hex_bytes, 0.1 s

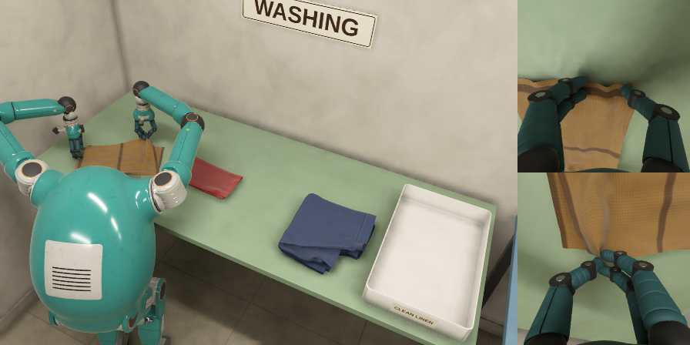R -459 1233 1643, -5 100 0, -100 -5 -8, 0, tips 0 -7 144, 12 4 146, -12 -2 145. L -742 1279 1576, 1 100 -2, -13 2 99, 49, tips 0 34 145, 12 -32 147, -12 -33 147. Base. Camera 1297, 2 66 75, 100 -3 0

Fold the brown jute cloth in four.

800800800800800800FEF8008008008008008008008008007FC7EC801800800800AC08007F08008008158018008117FF800800800
